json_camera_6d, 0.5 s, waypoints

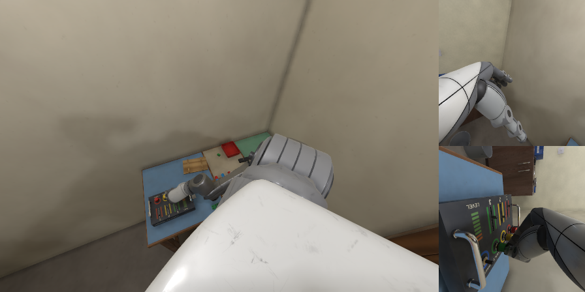R -249 250 779, -51 7 86, -73 50 -47, 0, tips 17 43 135, 18 54 135, 7 47 77, -11 43 69. L -417 271 -160, -13 -9 99, 99 2 13, 104, tips 9 10 133, 25 -112 135, 7 -113 135, -11 -113 131. Base. Head -58 47. Camera 823, 0 -68 -74
{"right": {"position": [-0.249, 0.250, 0.779], "rotation": [0.459, 0.865, 0.202, -0.731, 0.497, -0.468], "gripper": 0.000, "thumb": [0.017, 0.043, 0.135], "index": [0.018, 0.054, 0.135], "middle": [0.007, 0.047, 0.077], "ring": [-0.011, 0.043, 0.069]}, "left": {"position": [-0.417, 0.271, -0.160], "rotation": [0.030, -0.996, -0.083, 0.991, 0.019, 0.130], "gripper": 0.104, "thumb": [0.009, 0.010, 0.133], "index": [0.025, -0.112, 0.135], "middle": [0.007, -0.113, 0.135], "ring": [-0.011, -0.113, 0.131]}, "base": [0.000, 0.000, 0.000], "head": [-1.004, 0.828]}

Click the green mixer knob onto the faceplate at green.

{"right": {"position": [-0.248, 0.255, 0.785], "rotation": [0.462, 0.865, 0.197, -0.732, 0.497, -0.466], "gripper": 0.000, "thumb": [0.021, 0.075, 0.120], "index": [0.024, 0.023, 0.118], "middle": [0.007, 0.047, 0.071], "ring": [-0.011, 0.044, 0.063]}, "left": {"position": [-0.417, 0.272, -0.160], "rotation": [0.031, -0.996, -0.084, 0.991, 0.019, 0.131], "gripper": 0.104, "thumb": [0.009, 0.010, 0.133], "index": [0.025, -0.112, 0.135], "middle": [0.007, -0.113, 0.135], "ring": [-0.011, -0.113, 0.131]}, "base": [0.000, 0.000, 0.000], "head": [-1.003, 0.828]}
